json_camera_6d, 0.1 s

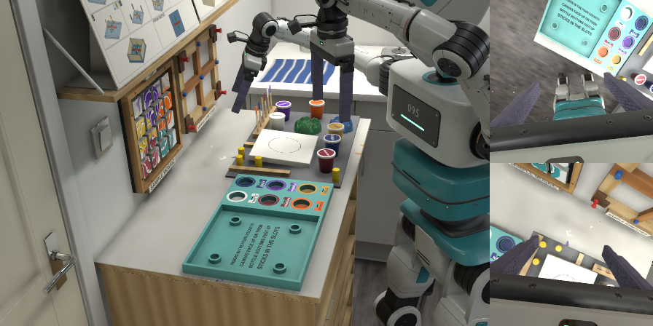R -27 -206 1899, -34 78 52, -1 -56 83, 128. L 198 -133 1378, 6 87 48, -33 -44 84, 128. Base. Camera 953, -6 -87 -48
{"right": {"position": [-0.027, -0.206, 1.899], "rotation": [-0.940, -0.277, -0.199, -0.011, -0.560, 0.829], "gripper": 0.128}, "left": {"position": [0.198, -0.133, 1.378], "rotation": [-0.944, 0.203, -0.261, -0.326, -0.440, 0.837], "gripper": 0.128}, "base": [0.000, 0.000, 0.000]}

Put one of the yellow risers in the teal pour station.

{"right": {"position": [-0.023, -0.199, 1.892], "rotation": [-0.959, -0.249, -0.133, 0.015, -0.516, 0.857], "gripper": 0.128}, "left": {"position": [0.198, -0.133, 1.378], "rotation": [-0.944, 0.204, -0.261, -0.326, -0.440, 0.836], "gripper": 0.128}, "base": [0.000, 0.000, 0.000]}
